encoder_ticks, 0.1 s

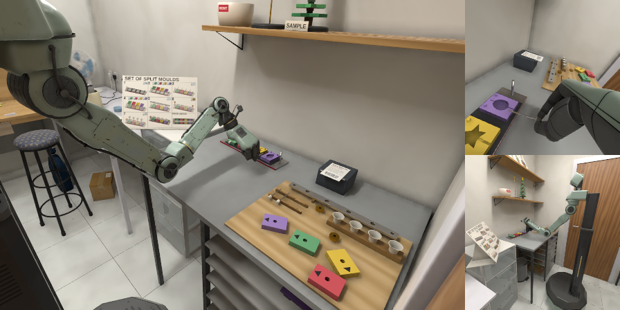R joints -8 34 86 -43 -106 92, 729 -54 58, 32 -4 -95, -9 -100 1, 0, tips 19 42 149, 22 68 151, 8 53 81, -13 50 71. Torso joints 594. Base. Camera -36 -655 594, 64 60 -48, 70 -71 3
1958,2433,3026,1564,844,3092,0,19,42,149,22,68,151,8,53,81,-13,50,71,594,0,0,2048

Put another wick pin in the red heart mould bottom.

1908,2491,2923,1563,845,3158,0,20,47,147,23,62,149,8,53,80,-13,50,71,594,0,0,2048
